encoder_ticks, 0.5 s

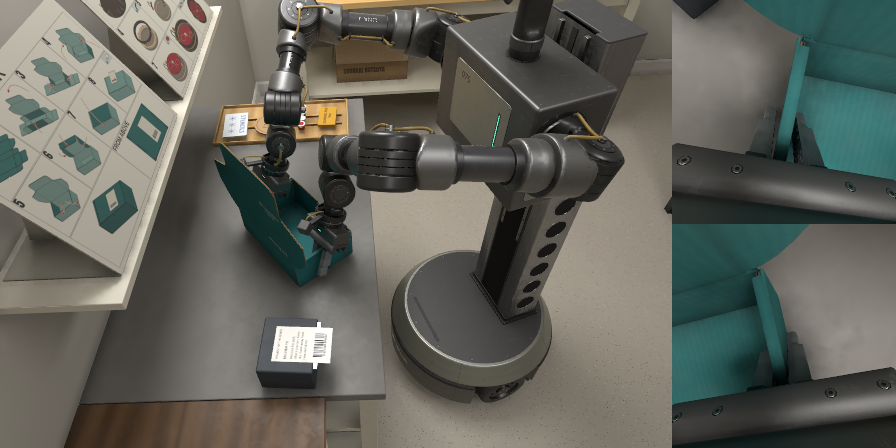R joints 104 21 -123 97 -47 -11 -34, 626 -147 29, 41 13 -90, 31 -95 0, 10. L joints 106 -5 -123 98 -72 -6 28, 544 81 26, 35 25 -90, 32 -94 -13, 20. Torso joints 638. Base. Camera 677 763 943, -17 -65 -74, -95 32 -6
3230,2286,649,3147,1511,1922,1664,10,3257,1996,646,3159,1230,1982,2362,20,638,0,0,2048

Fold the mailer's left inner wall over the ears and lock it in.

3224,2293,648,3154,1530,1900,1650,7,3251,2019,644,3200,1255,1905,2405,7,636,0,0,2048
